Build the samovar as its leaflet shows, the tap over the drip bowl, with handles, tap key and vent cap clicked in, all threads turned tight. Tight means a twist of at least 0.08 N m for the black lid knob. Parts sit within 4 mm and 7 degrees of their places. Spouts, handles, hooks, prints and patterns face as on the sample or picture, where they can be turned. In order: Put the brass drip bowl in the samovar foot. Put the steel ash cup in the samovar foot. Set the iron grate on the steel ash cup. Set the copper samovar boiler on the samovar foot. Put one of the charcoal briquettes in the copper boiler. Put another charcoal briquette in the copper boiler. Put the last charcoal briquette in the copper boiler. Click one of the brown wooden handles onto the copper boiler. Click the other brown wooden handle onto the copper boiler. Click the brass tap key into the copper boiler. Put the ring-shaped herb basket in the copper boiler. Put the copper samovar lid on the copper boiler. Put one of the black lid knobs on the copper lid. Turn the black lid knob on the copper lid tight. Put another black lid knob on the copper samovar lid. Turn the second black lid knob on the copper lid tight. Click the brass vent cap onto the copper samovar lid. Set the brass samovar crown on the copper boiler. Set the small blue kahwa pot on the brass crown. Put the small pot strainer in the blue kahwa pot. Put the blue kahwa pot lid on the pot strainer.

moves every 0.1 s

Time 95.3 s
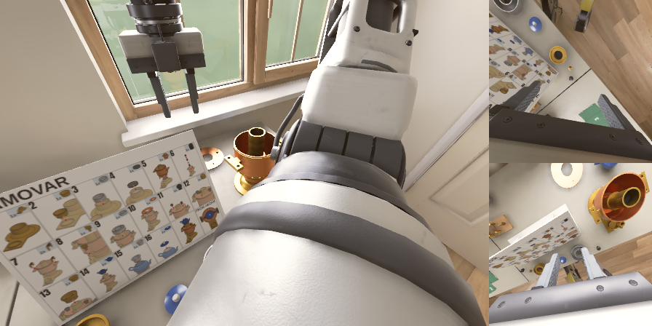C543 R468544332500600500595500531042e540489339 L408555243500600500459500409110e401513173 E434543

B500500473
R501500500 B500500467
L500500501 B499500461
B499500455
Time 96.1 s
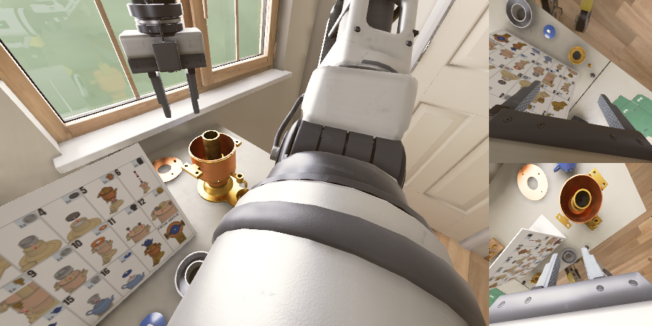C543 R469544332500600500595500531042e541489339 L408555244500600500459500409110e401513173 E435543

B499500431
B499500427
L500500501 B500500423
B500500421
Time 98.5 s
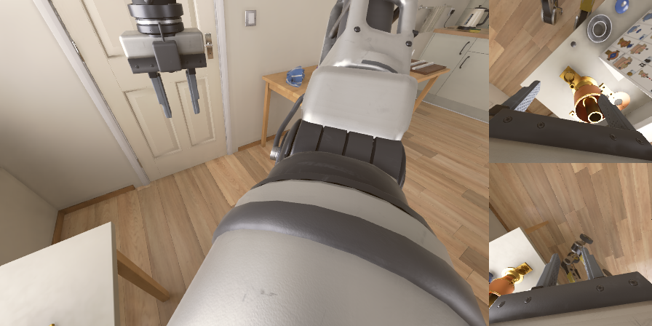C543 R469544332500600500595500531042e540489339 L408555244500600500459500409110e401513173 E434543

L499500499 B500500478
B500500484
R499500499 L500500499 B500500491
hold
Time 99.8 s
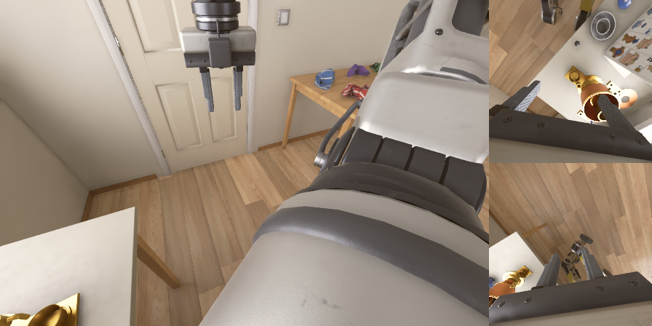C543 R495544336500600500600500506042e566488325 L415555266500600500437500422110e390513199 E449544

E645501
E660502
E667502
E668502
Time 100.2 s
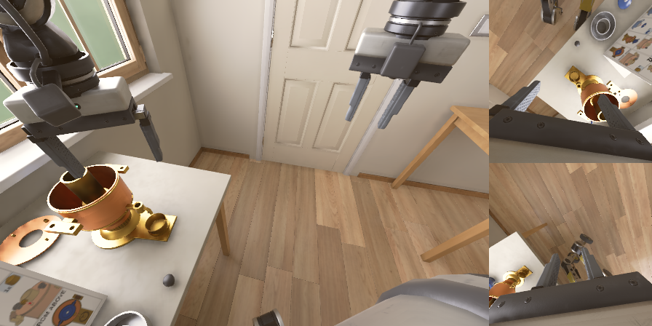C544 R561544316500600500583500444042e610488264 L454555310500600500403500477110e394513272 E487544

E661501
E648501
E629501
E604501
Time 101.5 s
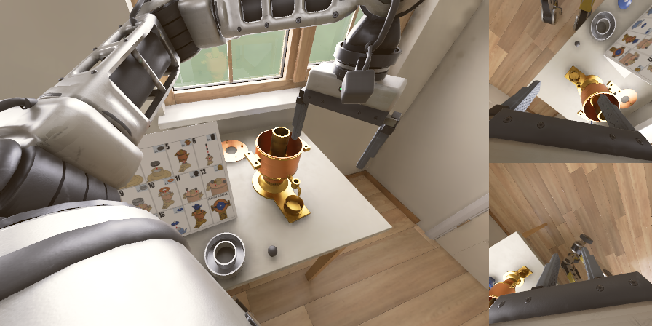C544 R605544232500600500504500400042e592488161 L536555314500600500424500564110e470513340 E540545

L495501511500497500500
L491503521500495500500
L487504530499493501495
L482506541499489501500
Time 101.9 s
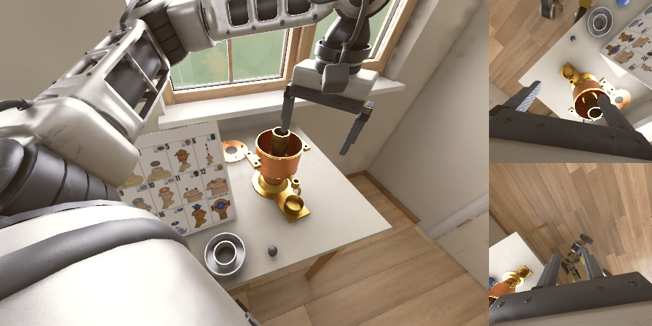C544 R605544232500600500504500400042e592488161 L531556325499600499418500557105e464515341 E540545

L478507549499487501493
L474508553499486501500
L473509554499485500497
L471509553499483500500e475507499
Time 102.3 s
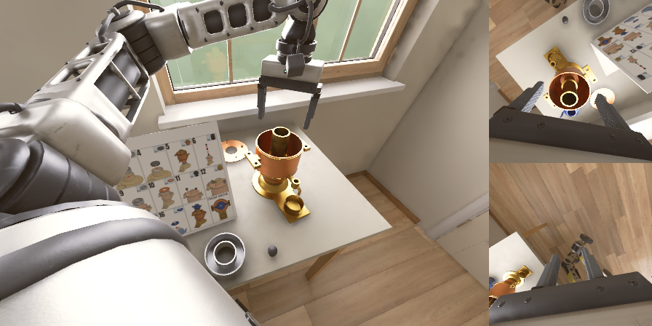C544 R605544232500600500504500400042e592488161 L520560348499600497407500538098e452520342 E540545

L469509552499483501496e478505498
L467509551499483501500e482505498
L465510550499482501496e482505497
L463511548499481500500e484504497
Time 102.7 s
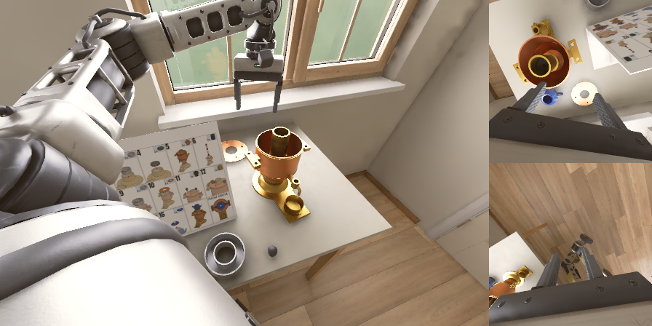C544 R605544232500600500504500400042e592488161 L505564369499600494401500512090e443522341 E540545

L462511546499480500495
L459511543498479500500
L456512539498479500495
L453513535498478500500
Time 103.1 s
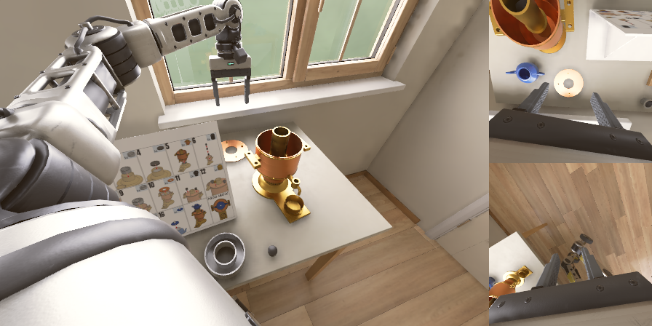C544 R605543232500600500504500400042e592488161 L487569388502600491402500480080e438524340 E540545

L450513532499477500495
L447513526499476499500
L445514521498475499500
L443514514498475499500
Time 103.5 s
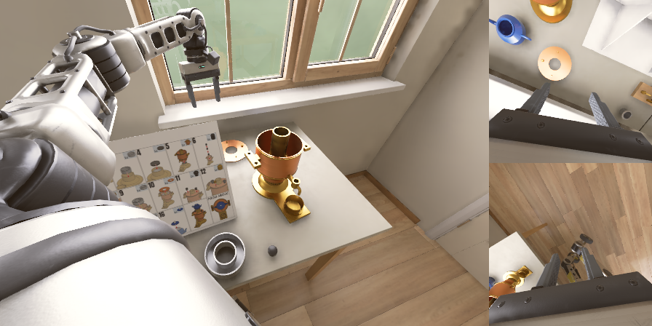C544 R605543232500600500504500400042e592488161 L463575398507599489416500446075e432527338 E540545

L443514508499475499500
L442514501499476499500
L442516495499476498500
L443516489499477498500
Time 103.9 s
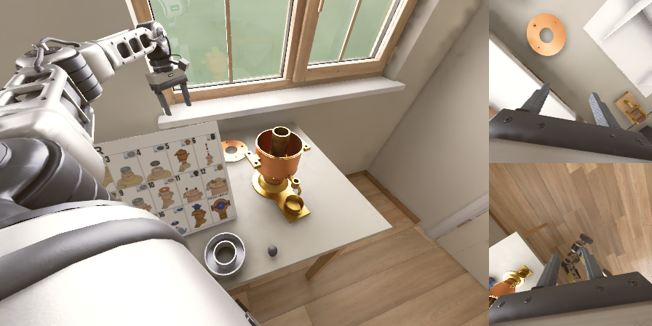C544 R605543232500600500504500400042e592488161 L438581398513599491441500419075e420530333 E540545

L444516484499478498500
L446515479499479498500
L447514476499480499500
L448514473499481499500
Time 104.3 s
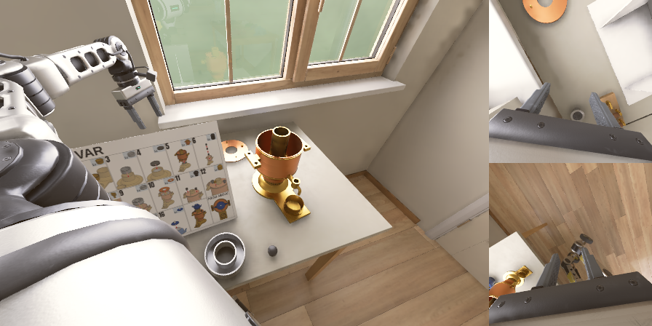C544 R605543232500600500504500400042e592488161 L414588388518598495469500405075e405531321 E540545

L450515470499481498500
Re500499500 L451517467499482498500e473502464
L453519466500483498500
L456521466500485498500
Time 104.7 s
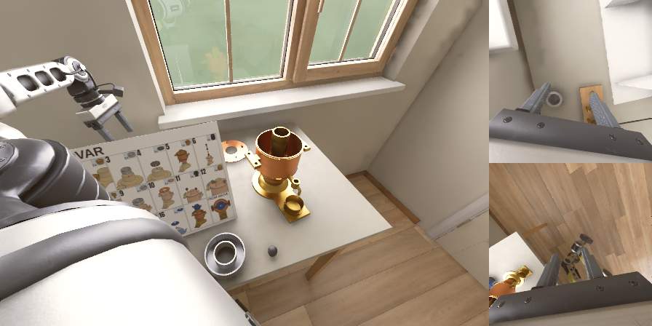C544 R605544232500600500504500400042e592488161 L396595376521598499492501400075e393532306 E540545

L456522464499485499500
L457522463500485499500e486505469
L459521463500486499500e489507468
L464518466500488499500
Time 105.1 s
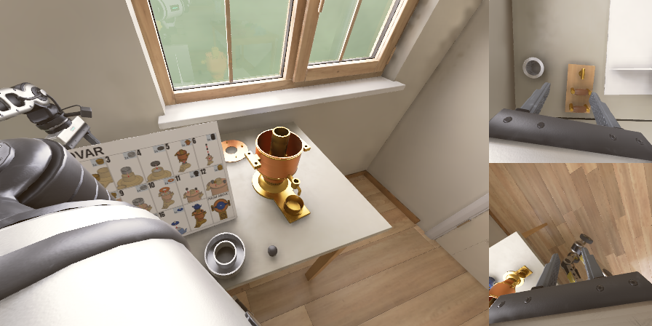C544 R605544232500600500504500400042e592488161 L375606358523597504517500401075e387534292 E540545

L469517470500490499500
L476515476500492499500
L482512481500494500500
L488509488500496500500
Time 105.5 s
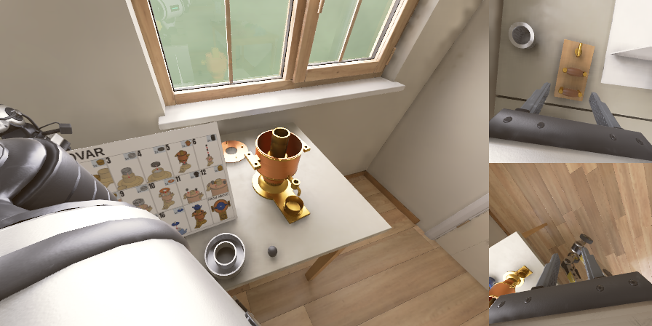C544 R605544232500600500504500400042e592488161 L365612348523597507528500404075e385536285 E540545

L493506493
L497503497500499500500
hold
hold
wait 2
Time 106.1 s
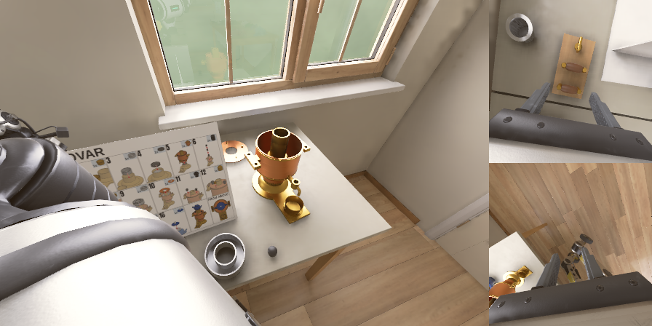C544 R605544232500600500504500400042e592488161 L364613347524597507529500404075e385537284 E540545

L500504500
L499509500
L499515501
L499520501
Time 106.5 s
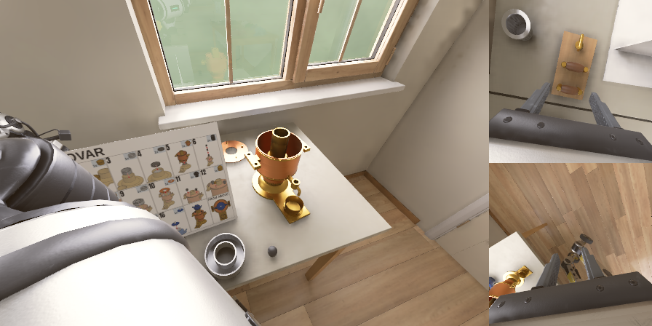C544 R605544232500600500504500400042e592488161 L364617347524597507529500404075e386539285 E540545

L499520500
L500516500
L500511500
L500508500
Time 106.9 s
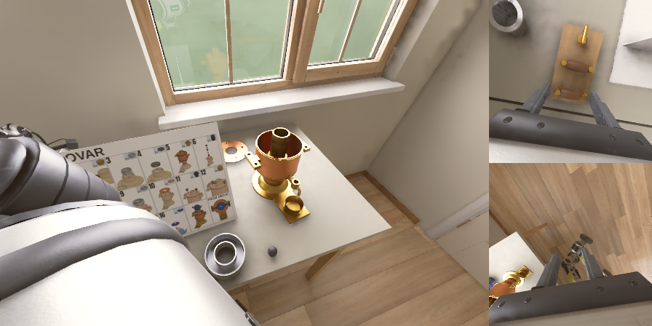C544 R605544232500600500504500400042e592488161 L364624347524597507529500404075e387543287 E540545

hold
hold
hold
L500500500500500500460
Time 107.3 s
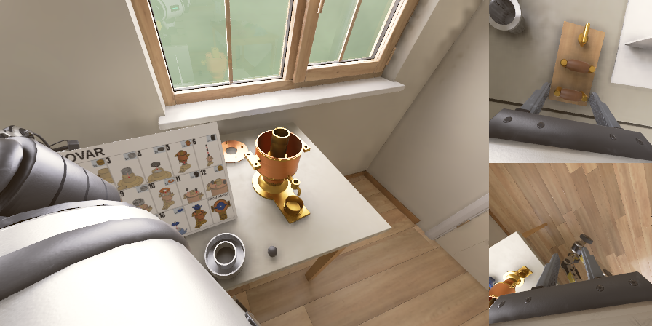C544 R605544232500600500504500400042e592488161 L364625347524597507529500404075e387543288 E540545

L500500500500500500460
L500500500500500500460
L500500500500500500490
L500500500500499500490
L500500500500500500490
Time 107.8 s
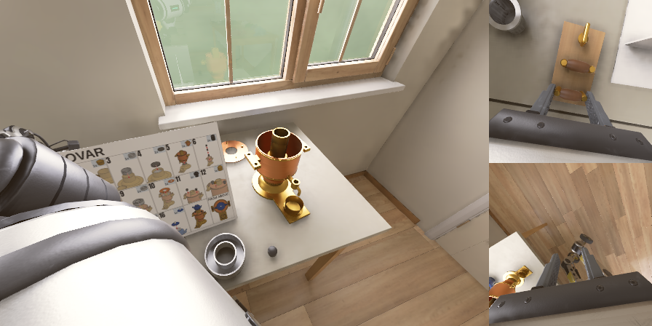C544 R605544232500600500504500400042e592488161 L364625347524597507530500404056e387543288 E540545

L500500500500500500500
hold
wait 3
L500495500
L500488500
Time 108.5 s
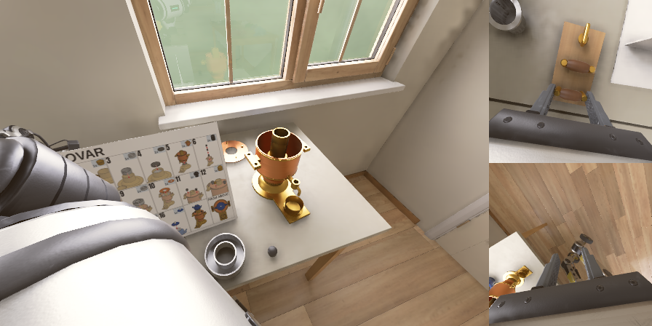C544 R605544232500600500504500400042e592488161 L364624347524597507530500404056e387543287 E540545

L500477499e496490491
L501468500
L506465505
L513467511
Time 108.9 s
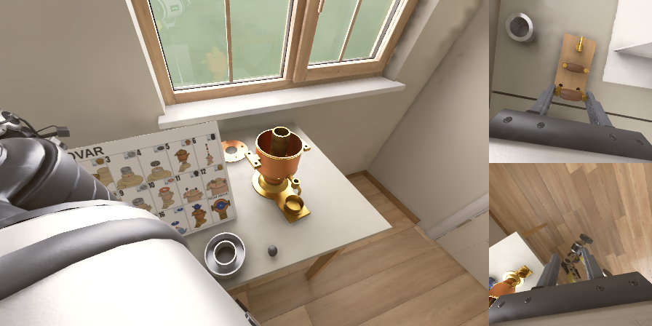C544 R605544232500600500504500400042e592488161 L365611348523597507530500405056e385536284 E540545

L524473520
L534479528500499500500
L541482532e504495515
L545483534500499499500e506499518
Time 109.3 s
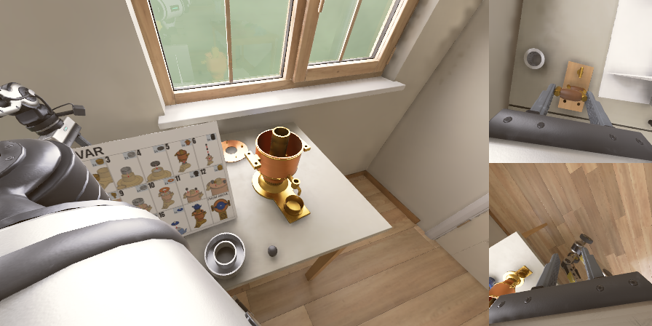C544 R605544232500600500504500400042e592488161 L378601359523597507531500405056e386531288 E540545

L547484533500499499500
L548485532500499500500
L549485530500499500500
L551485528500498500500
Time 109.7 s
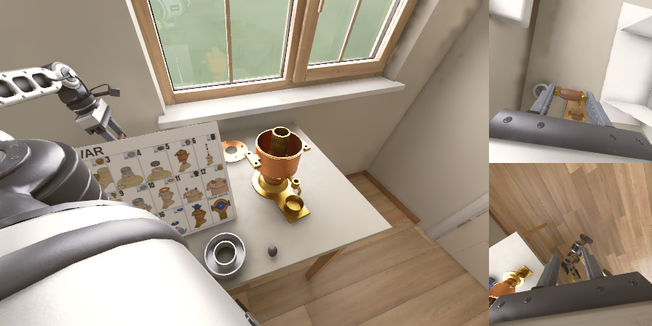C544 R605544232500600500504500400042e592488161 L399594373523597507532500405056e389530298 E540545

L552485525
L553484523
L553485521501499500500
L554486519
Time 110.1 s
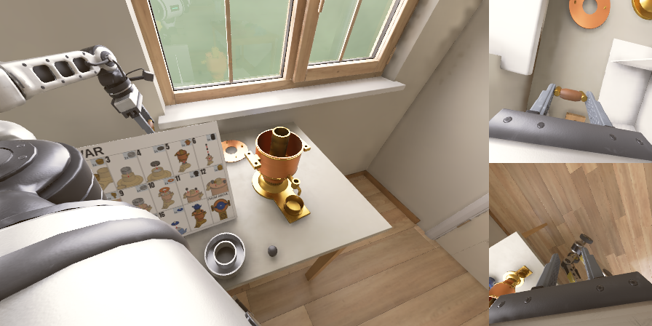C544 R605544232500600500504500400042e592488161 L422588383523597508534500406056e395529308 E540545

L555487517500498499500
L557487514
L557487511500499500500
L558486508500499500500
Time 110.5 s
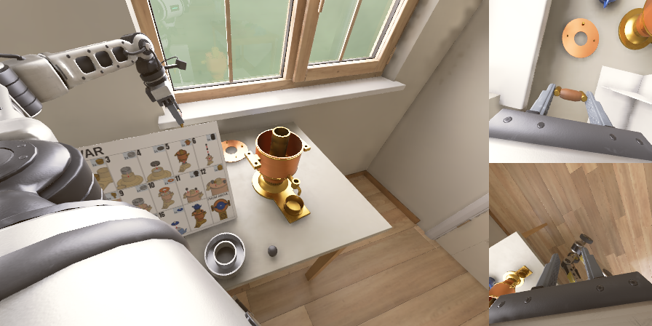C544 R605544232500600500504500400042e592488161 L444583389523597508536500407056e403531319 E540545

L558486505500499500500
L558486503501499500500e526499522
Re500497500 L558487500501499500500e527496521
L558488497500498499500
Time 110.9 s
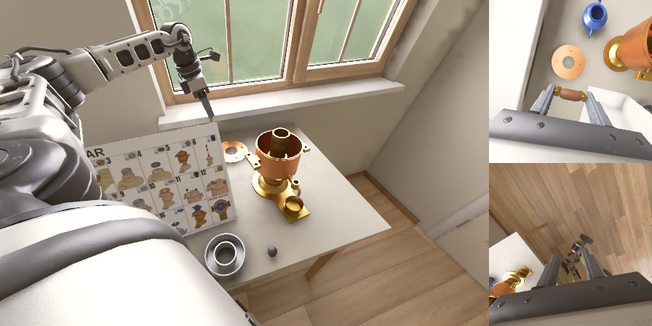C544 R605545232500600500504500400042e592488161 L472577391523597509537500407056e415532329 E540545

L558488494
L558488491500499500500
L557489488500499500500
Re499500500 L557490486e535494514
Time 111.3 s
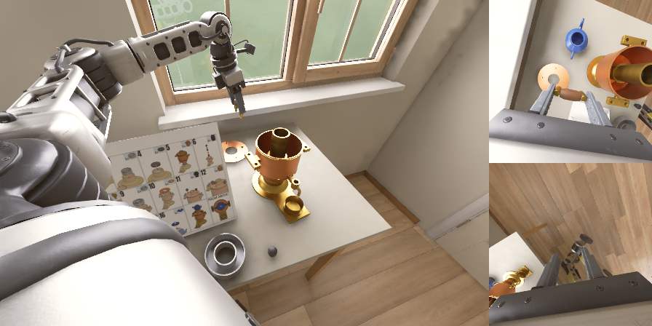C544 R605544232500600500504500400042e592488161 L497572387523597510540500408056e429531337 E540545

L556491484500499500500e536492512
L556492482
L555495479500499500500
L554498478500498499500
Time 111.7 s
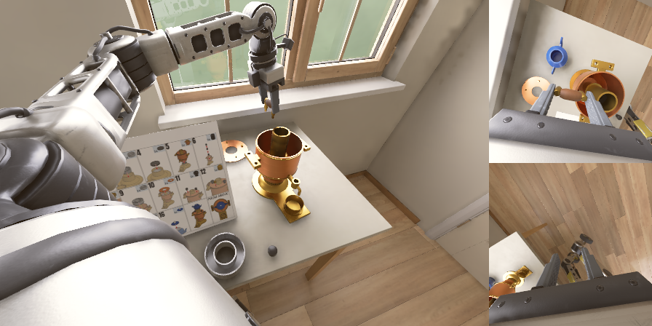C544 R605544232500600500504500400042e592487161 L522568379522597510541500409056e446527342 E540545

L551502477
L547506478
L537513482
L526519486500499500500
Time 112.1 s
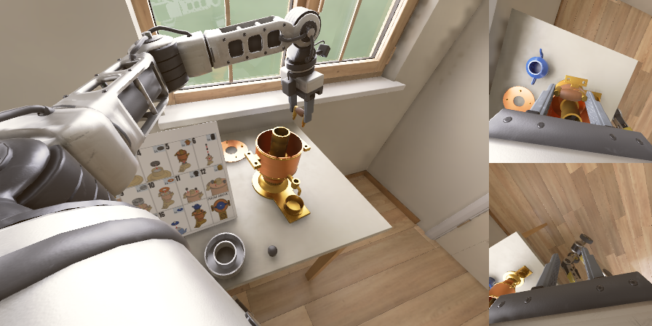C544 R605544232500600500504500400042e591487161 L540570371523597510542500409056e461528343 E540545

L514524492
L506525497
L502519499
L500512499
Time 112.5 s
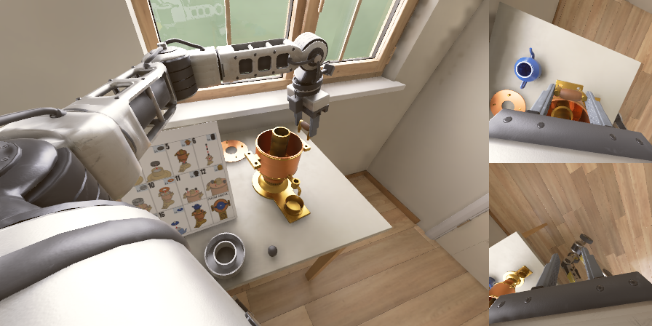C544 R605544232500600500504500400042e592487161 L546581368522597510543500410056e464532343 E540545

L500505500
hold
L500500500
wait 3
L500501500
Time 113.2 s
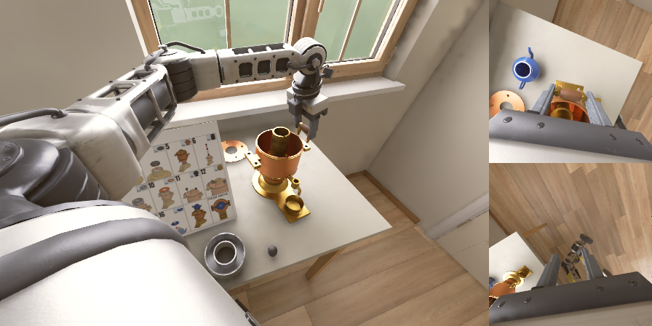C544 R605544232500600500504500400042e592487161 L546582368522597510543500410056e464533343 E540545

L500503501
L500504501
L500505500
L500505500
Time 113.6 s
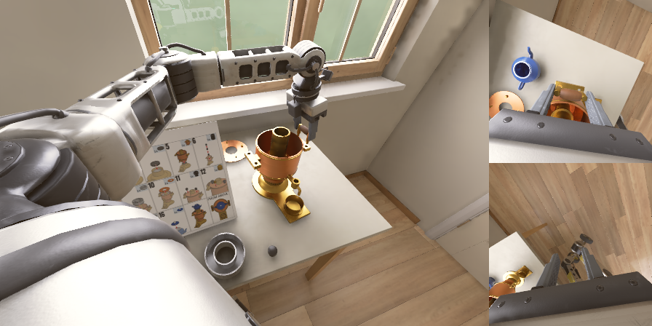C544 R605544232500600500504500400042e592487161 L546584368522597510543500410056e464533343 E540545

L500505501
L500505501
L500506500
L500506500
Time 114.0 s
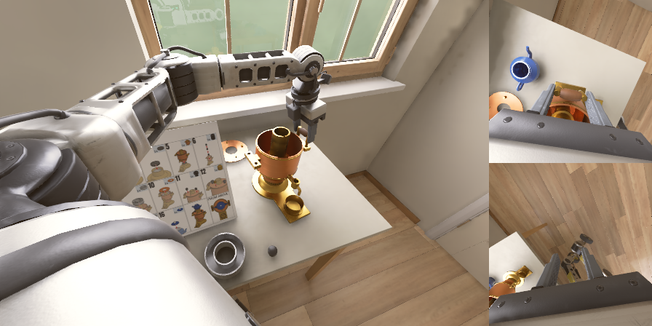C544 R605544232500600500504500400042e592487161 L546586368522597510543500410056e464534343 E540545

L500506500
L500505500
L500504500
L500503500
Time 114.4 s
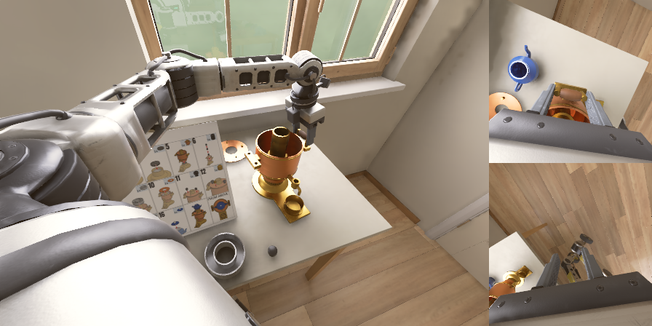C544 R605544232500600500504500400042e592487161 L546588368522597510543500410056e464535343 E540545

hold
hold
L500501500
L499502499
L499503499
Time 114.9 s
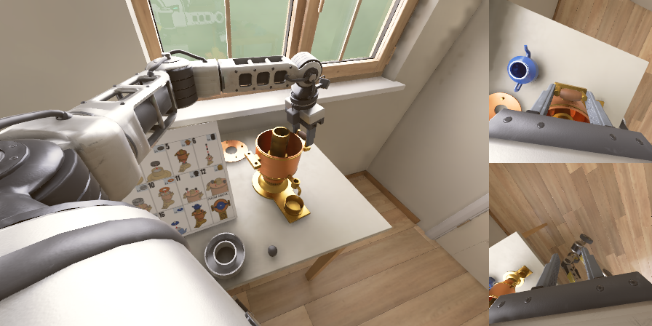C544 R605544232500600500504500400042e592487161 L546589368523597511543500410056e464536343 E540545

L499504499
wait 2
L499505499
L499506499
L498507499
hold
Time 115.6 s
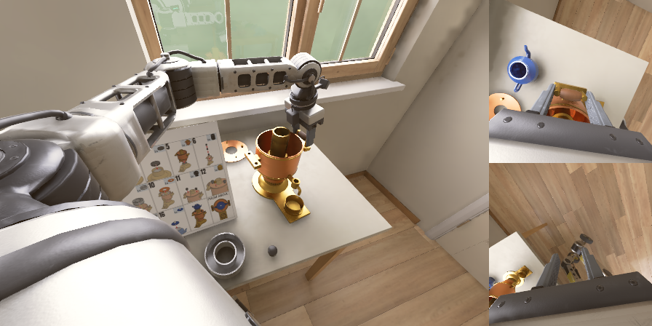C544 R605544232500600500504500400042e592488161 L546589368524597511543500410056e463536343 E540545

hold
L498509500
hold
L498510499
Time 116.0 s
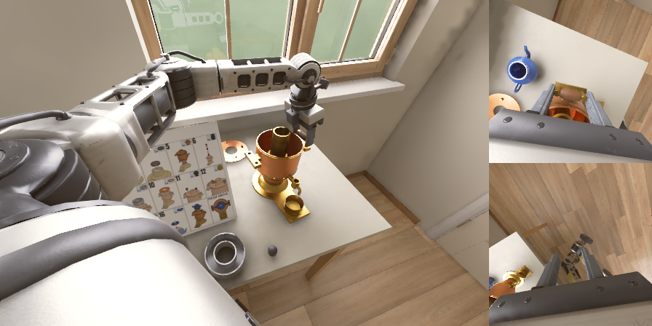C544 R605544232500600500504500400042e592488162 L546589368524596511543500410056e463536343 E540545

L497511499
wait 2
L496511499
L496512499
L496513499
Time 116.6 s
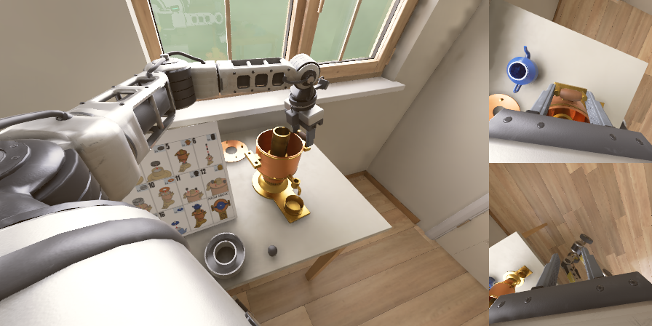C544 R605544232500600500504500400042e592488162 L546589368524596512543500410057e463536343 E540545

L496514499
hold
hold
hold
L497506499
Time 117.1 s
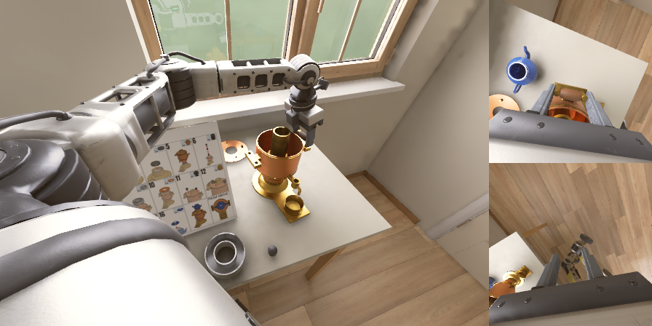C544 R605544232500600500504500400042e592488162 L546590368525596512543500410056e463536343 E540545

L499500500
L500499500
hold
hold
L500499500500500500511
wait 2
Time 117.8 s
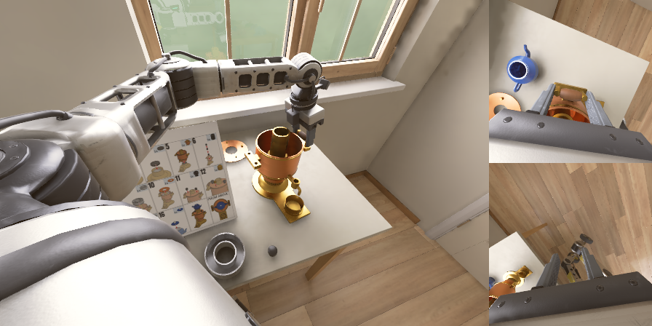C544 R605544232500600500504500400042e592487161 L546589368523597511543500410056e464536343 E540545

hold
hold
hold
hold
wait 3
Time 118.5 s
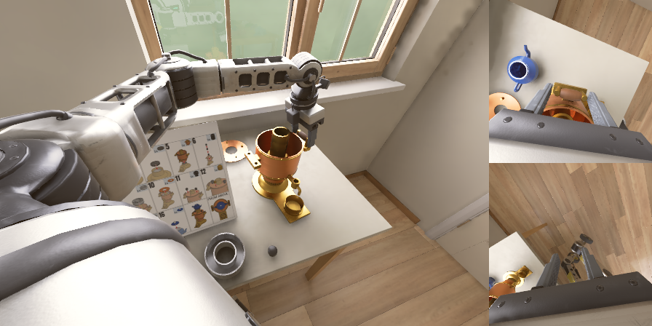C544 R605544232500600500504500400042e592487161 L546589368523597511543500410067e464536343 E540545

L500496500
L500491500
L500483500
L500477500
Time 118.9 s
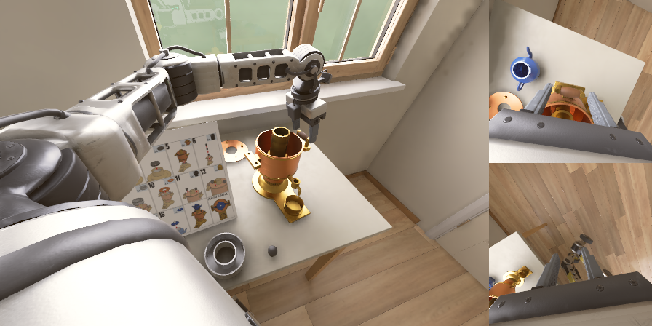C544 R605544232500600500504500400042e592487161 L546584368523597511543500410067e464534343 E540545

L500476500
L500479500
L500485500e502490500
L500491500
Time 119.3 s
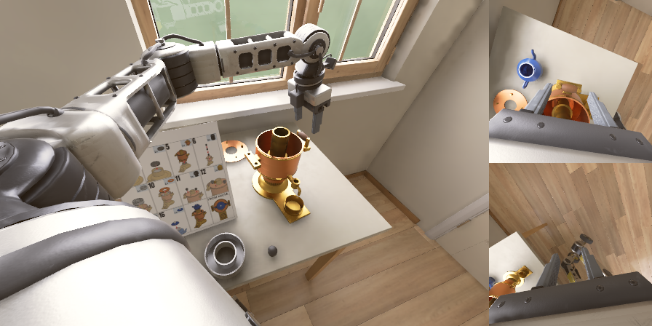C544 R605544232500600500504500400042e592488161 L546576368523597511543500410067e464530343 E540545

hold
L500500500
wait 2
B498500496
B492500485
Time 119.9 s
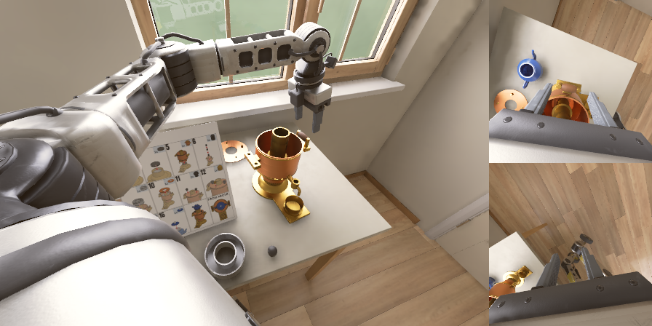C544 R605544232500600500504500400042e591488161 L546576368523597511543500410067e464530343 E540545

B483500470
L501498498 B474501455
R499500497 B468502443
B463502435
